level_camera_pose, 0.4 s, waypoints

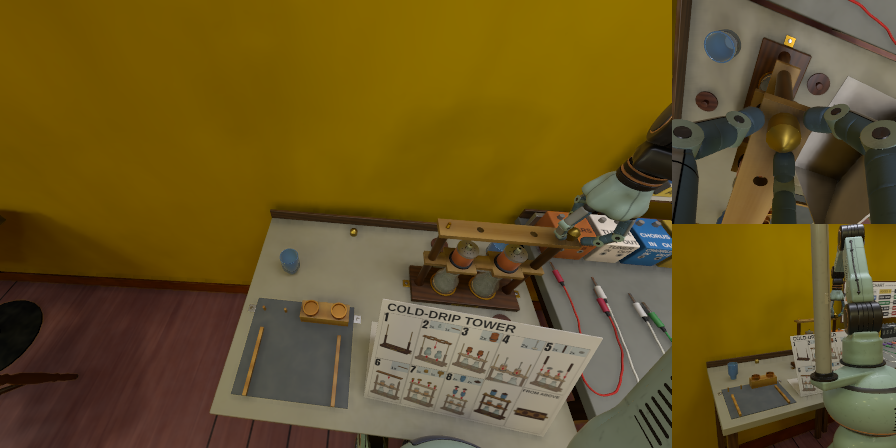R 502 467 343, 0 100 0, -28 0 -96, 34, tips 0 -25 146, 22 13 146, -22 13 147. Base. Head 6 52. Camera 1516, 0 79 61, 100 0 0
R625617336500600500472500404034t500500500i500500500m500500500 B500500500 E500500

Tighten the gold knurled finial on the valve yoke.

R625617336500600500556500417034i500501500m501500500
